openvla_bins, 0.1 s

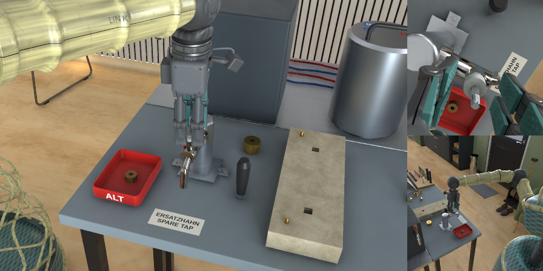R -22 -15 763, -2 81 59, -10 58 -81, 50. Camera 595, 3 -81 -59

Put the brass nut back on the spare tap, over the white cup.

129 116 120 128 128 128 136
